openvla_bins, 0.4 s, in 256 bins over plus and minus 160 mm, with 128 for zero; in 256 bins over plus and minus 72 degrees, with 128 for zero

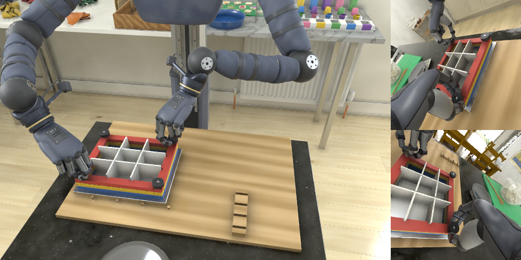R -285 101 774, 1 78 62, 85 32 -42, 20, tips 14 28 124, 23 63 125, 7 64 125, -10 40 63, -21 40 57. L -64 20 871, 2 78 62, 72 -44 53, 18, tips 17 -29 124, 24 -61 124, 6 -64 124, -10 -40 61, -21 -40 56. Base. Camera 635, -2 -78 -62

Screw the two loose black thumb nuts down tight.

128 128 128 129 182 171 12 129 131 126 128 127 128 128 126 127 128 128 126 128 128 126 127 128 129 128 183 171 9 128 128 128 128 128 128 128 128 128 128 128 126 128 128 126 128 128 128
